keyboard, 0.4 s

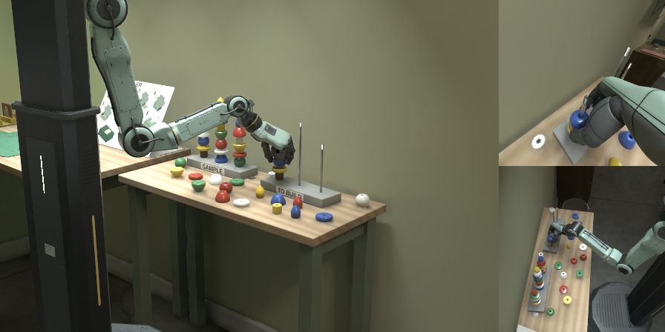R 103 632 2210, 12 91 41, 94 2 -33, 27, tips 20 23 149, 20 85 150, 8 54 76, -14 52 67. Camera 738, 0 28 96, 100 0 0

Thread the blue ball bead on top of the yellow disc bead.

> a8 r7 s21 e1 z13 thumb 0 -11 0 index 0 12 0 middle 0 -1 6 ring 0 -2 6
